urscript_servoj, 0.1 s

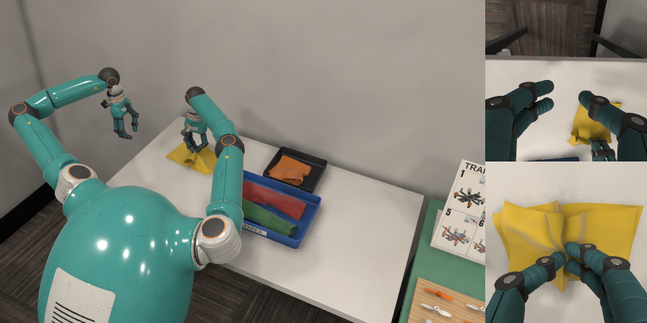R joints 133 13 -81 40 101 -91 -31, 596 114 58, 1 2 -100, 6 100 2, 0, tips 0 -9 145, 12 6 148, -12 6 148. L joints 108 99 -59 106 -70 89 35, 499 336 121, 11 -18 -98, 99 -1 11, 28, tips 0 23 145, 12 -22 147, -12 -22 147. Torso joints 319. Base. Camera -632 -590 1163, 71 29 -64, 42 -91 5
servoj([2.3231, 0.2326, -1.4115, 0.6954, 1.7557, -1.5938, -0.5440]) # right
rq_move(255) # right
set_thumb([0.000, -0.009, 0.145]) # right
set_index([0.012, 0.006, 0.148]) # right
set_middle([-0.012, 0.006, 0.148]) # right
servoj([1.8786, 1.7301, -1.0295, 1.8472, -1.2134, 1.5455, 0.6096]) # left
rq_move(199) # left
set_thumb([0.000, 0.023, 0.145]) # left
set_index([0.012, -0.022, 0.147]) # left
set_middle([-0.012, -0.022, 0.147]) # left
set_torso([0.319])
set_base([0.000, 0.000, 0.0000])

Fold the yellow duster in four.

servoj([2.3392, 0.2328, -1.4025, 0.6867, 1.7560, -1.6100, -0.5462]) # right
set_thumb([0.000, 0.018, 0.130]) # right
set_index([0.012, -0.018, 0.135]) # right
set_middle([-0.012, -0.017, 0.135]) # right
